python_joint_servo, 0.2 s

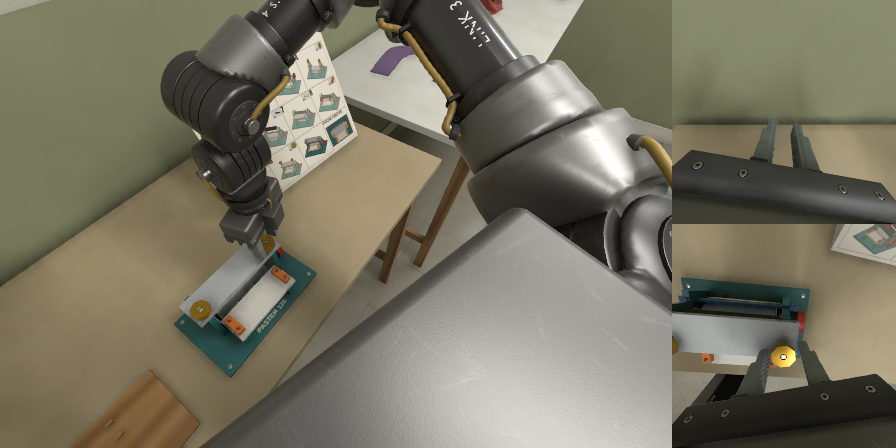R joints 113 13 -117 123 -61 7 -20, 420 -112 926, 1 -1 -100, 59 -81 1, 41. L joints 110 65 -122 117 -35 -41 -50, 616 422 990, 81 7 -58, 9 -100 0, 21. Torso joints 704. Base. Camera 109 -43 1389, 47 -35 -81, -59 -80 0
right.servo_j([1.965, 0.227, -2.037, 2.140, -1.072, 0.129, -0.341])
right.gripper.move(0.041)
left.servo_j([1.918, 1.140, -2.135, 2.050, -0.612, -0.724, -0.873])
left.gripper.move(0.021)
torso.move(0.704)
base.move(0.000, 0.000, 0.000)

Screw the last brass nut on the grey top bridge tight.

right.servo_j([1.970, 0.233, -2.043, 2.141, -1.059, 0.132, -0.827])
left.servo_j([1.918, 1.138, -2.135, 2.051, -0.614, -0.725, -0.871])
